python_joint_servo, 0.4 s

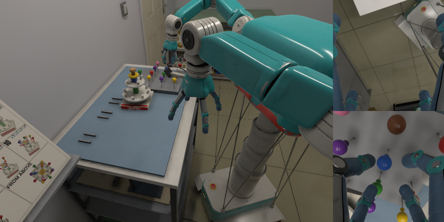R joints 27 109 -40 117 -84 62 81, 353 -509 990, 15 -3 -99, -55 83 -11, 45, tips 0 -29 123, 30 0 123, 0 29 123, -29 0 123. L joints 98 48 -69 100 -74 96 -16, 429 128 1125, 0 0 -100, 0 -100 0, 126, tips 0 73 123, 73 0 123, 0 -73 123, -73 0 123. Torso joints 480. Base. Camera 593 506 1473, -16 -75 -64, -97 24 -4
right.servo_j([0.475, 1.910, -0.701, 2.049, -1.463, 1.084, 1.407])
right.gripper.move(0.045)
right.move_thumb(0.000, -0.029, 0.123)
right.move_index(0.030, 0.000, 0.123)
right.move_middle(0.000, 0.029, 0.123)
right.move_ring(-0.029, 0.000, 0.123)
left.servo_j([1.704, 0.846, -1.213, 1.751, -1.294, 1.674, -0.283])
left.gripper.move(0.126)
left.move_thumb(0.000, 0.073, 0.123)
left.move_index(0.073, 0.000, 0.123)
left.move_middle(0.000, -0.073, 0.123)
left.move_ring(-0.073, 0.000, 0.123)
torso.move(0.480)
base.move(0.000, 0.000, 0.000)

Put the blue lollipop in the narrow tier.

right.servo_j([0.467, 1.829, -0.711, 2.023, -1.541, 1.095, 1.438])
right.gripper.move(0.046)
right.move_index(0.029, 0.000, 0.123)
base.move(0.000, 0.000, 0.001)
